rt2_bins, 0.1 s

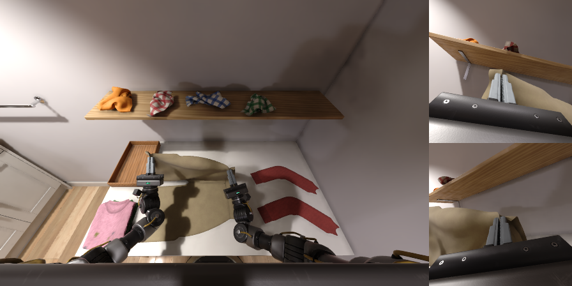R 514 -79 950, 88 28 38, 31 -95 0, 2. L 527 303 1047, 78 0 63, 1 -100 0, 3. Base. Head 0 48. Camera 129 0 1608, 67 0 -74, 0 -100 0

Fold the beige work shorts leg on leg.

0 125 128 127 128 128 125 255 123 129 125 128 124 128 255 128 128 128 128 128
